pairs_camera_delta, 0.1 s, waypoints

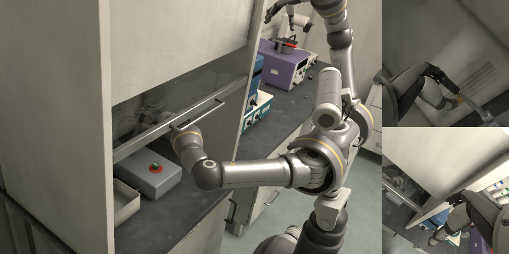R 311 -361 1299, -10 83 54, -79 -40 47, 81, tips 13 -10 103, 18 89 104, 3 90 105, -11 90 102, -24 88 86. L -188 -34 1501, -62 36 70, 54 84 4, 51, tips 13 -8 104, 18 -72 106, 3 -70 105, -10 -71 102, -23 -73 91. Camera 1111, 10 -83 -54

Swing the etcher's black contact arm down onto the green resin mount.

R: position x=+0 y=+0 z=+0 | L: position x=+21 y=+17 z=-3 rotation rx=+0.0 ry=+0.0 rz=-0.4 grip=-11 thumb thumb_x=+0 thumb_y=+0 thumb_z=+0 index index_x=+0 index_y=+1 index_z=+0 middle middle_x=+0 middle_y=+0 middle_z=+0 ring ring_x=+0 ring_y=+0 ring_z=+0
